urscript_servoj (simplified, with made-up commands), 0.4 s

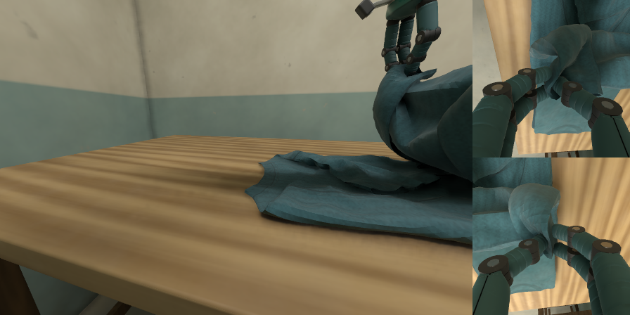R joints 139 83 -85 96 -79 107 -124, 526 -328 205, 4 -20 -98, 97 -24 9, 1, tips 0 -11 147, 12 7 148, -12 8 148. L joints 151 6 -69 73 -72 87 89, 309 -271 203, 5 -18 -98, 97 -24 10, 0, tips 0 9 147, 12 -7 148, -12 -6 148. Torso joints 325. Base. Head 0 15. Camera 182 1 115, 97 0 -26, 0 -100 0
right: servoj([2.4219, 1.4473, -1.4890, 1.6800, -1.3723, 1.8619, -2.1588])
right: rq_move(252)
right: set_thumb([0.000, -0.011, 0.147])
right: set_index([0.012, 0.007, 0.148])
right: set_middle([-0.012, 0.008, 0.148])
left: servoj([2.6433, 0.1019, -1.1965, 1.2804, -1.2570, 1.5202, 1.5581])
left: rq_move(255)
left: set_thumb([0.000, 0.009, 0.147])
left: set_index([0.012, -0.007, 0.148])
left: set_middle([-0.012, -0.006, 0.148])
set_torso([0.325])
set_base([0.000, 0.000, 0.0000])
set_head([0.0005, 0.2605])

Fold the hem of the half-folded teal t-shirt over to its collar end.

right: servoj([2.4214, 1.4505, -1.4888, 1.6813, -1.3724, 1.8608, -2.1604])
right: rq_move(255)
right: set_thumb([0.000, 0.006, 0.139])
right: set_index([0.012, -0.005, 0.142])
right: set_middle([-0.012, -0.005, 0.142])
left: servoj([2.6449, 0.0983, -1.1969, 1.2756, -1.2569, 1.5211, 1.5568])
left: set_thumb([0.000, -0.008, 0.139])
left: set_index([0.012, 0.006, 0.142])
left: set_middle([-0.012, 0.007, 0.142])
set_base([0.010, 0.038, -0.0006])
